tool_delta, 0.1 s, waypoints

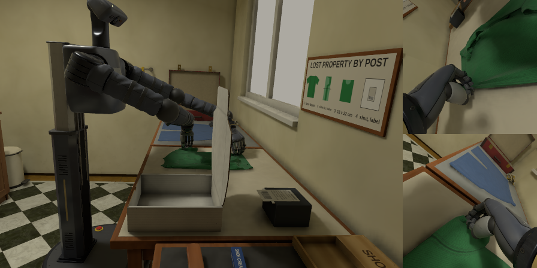R -82 428 1422, 0 100 4, -6 -4 100, 0, tips 16 49 118, 20 60 124, 4 58 123, -12 58 122, -28 60 109. L 206 428 1368, 19 98 -1, -27 6 96, 0, tips 17 -46 120, 21 -60 124, 5 -59 124, -12 -58 122, -28 -60 110. Base. Camera 442, 1 23 97, 100 -5 0

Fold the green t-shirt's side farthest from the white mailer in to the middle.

R499494505501500500500t504521489i500480492m500493498r500498500l500498500 L500497504t503475487i499521492m500509497r500502500l500503500 B500500500
